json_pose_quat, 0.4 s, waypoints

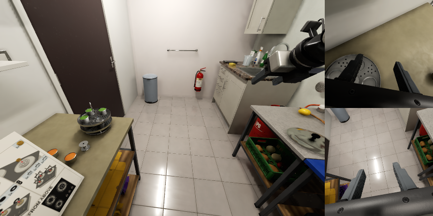R 471 -414 405, 68 -18 -71, -26 -97 0, 57. L 442 693 149, 61 36 -71, 50 -87 -1, 64. Base. Camera 129 -13 541, 84 -12 -53, -14 -99 0
{"right": {"position": [0.471, -0.414, 0.405], "rotation": [0.049, 0.916, -0.120, 0.380], "gripper": 0.057}, "left": {"position": [0.442, 0.693, 0.149], "rotation": [0.101, -0.893, -0.237, -0.369], "gripper": 0.064}, "base": [0.000, 0.000, 0.000]}

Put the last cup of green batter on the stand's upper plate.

{"right": {"position": [0.470, -0.414, 0.406], "rotation": [0.049, 0.916, -0.120, 0.381]}, "left": {"position": [0.441, 0.694, 0.149]}, "base": [0.000, 0.000, 0.205]}
